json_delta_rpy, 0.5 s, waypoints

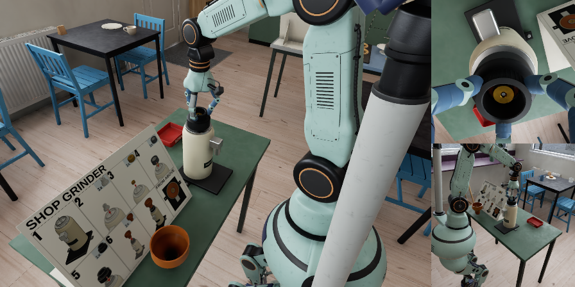R 381 -107 283, -1 0 -100, 78 62 -1, 48, tips 0 -31 146, 27 16 146, -28 17 146. Base. Camera 35 508 742, 32 -70 -64, -89 -46 6

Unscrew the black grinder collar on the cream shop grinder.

{"arm": {"position": {"x": 1.2, "y": -0.2, "z": 0.7}, "rotation": {"roll": 0.5, "pitch": 0.0, "yaw": 67.1}, "grip": 0.23, "thumb": {"thumb_x": 0.0, "thumb_y": 33.9, "thumb_z": -17.0}, "index": {"index_x": -39.5, "index_y": -23.1, "index_z": -26.8}, "middle": {"middle_x": 41.8, "middle_y": -24.2, "middle_z": -28.9}}}
